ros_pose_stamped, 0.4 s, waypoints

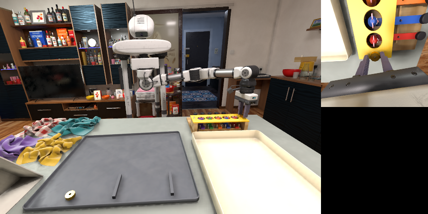R 707 454 98, -1 0 -100, -100 8 1, 32. Base. Camera 1324 -145 411, -92 21 -33, 23 97 -4
pose: {position: {x: 0.7068, y: 0.4544, z: 0.0982}, orientation: {x: 0.679, y: -0.734, z: -0.002, w: 0.003}}
gripper: {position: 0.0323}
base: {forward: 0.0000, left: 0.0000, turn_left: 0.000}

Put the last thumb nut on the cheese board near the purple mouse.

pose: {position: {x: 0.7131, y: 0.4291, z: 0.1265}, orientation: {x: 0.688, y: -0.726, z: 0.002, w: 0.000}}
gripper: {position: 0.0423}
base: {forward: -0.0001, left: 0.0000, turn_left: 0.000}
